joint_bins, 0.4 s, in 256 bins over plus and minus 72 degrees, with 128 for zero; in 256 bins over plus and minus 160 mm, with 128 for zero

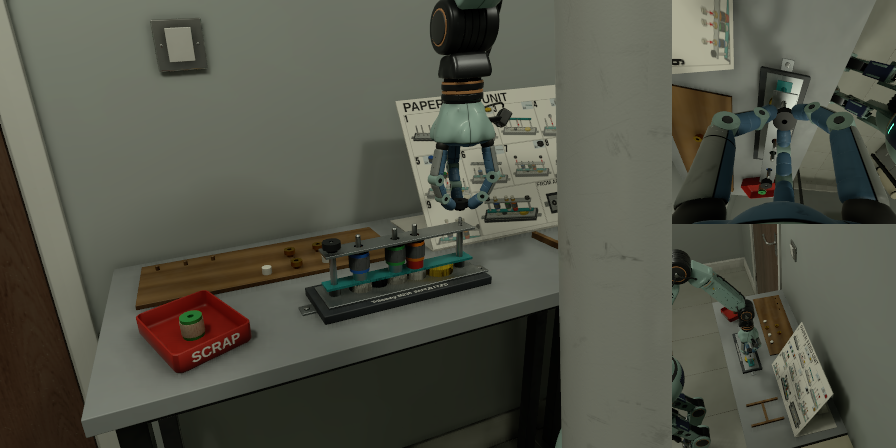R joints 7 17 118 1 37 -168, 399 -51 133, -1 0 -100, -94 34 1, 22, tips 0 -17 146, 16 9 146, -18 10 146. Torso joints 271. Base. Camera -199 371 357, 89 -31 -34, -36 -93 -7

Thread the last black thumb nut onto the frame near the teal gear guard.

128 129 129 128 126 127 12 128 125 129 133 130 130 124 130 130 128 128 128 128
